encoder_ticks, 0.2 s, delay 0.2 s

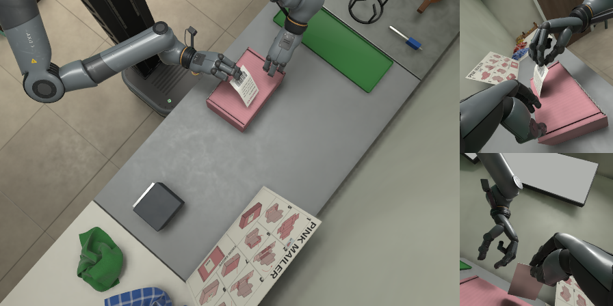R joints 22 43 -62 119 119 56 -74, 541 -10 178, 81 30 -50, 52 1 85, 0, tips 16 42 122, 24 53 125, 6 58 124, -14 42 56. L joints 67 56 -79 90 108 -42 -42, 602 106 146, 1 0 -100, -23 97 -1, 31, tips 17 -23 123, 26 -70 124, 6 -71 125, -13 -40 67. Torso joints 805. Base. Camera 754 -300 1011, -8 11 -99, 77 64 1
2297,2536,1338,3397,3401,2685,1202,0,16,42,122,24,53,125,6,58,124,-14,42,56,2814,2684,1154,3077,3279,1566,1570,31,17,-23,123,26,-70,124,6,-71,125,-13,-40,67,805,0,0,2048

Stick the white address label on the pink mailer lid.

2280,2524,1347,3384,3371,2690,1267,0,17,49,120,23,46,122,6,55,123,-13,42,56,2814,2684,1153,3078,3278,1567,1572,31,17,-23,123,26,-70,125,6,-72,124,-13,-40,67,805,0,0,2048
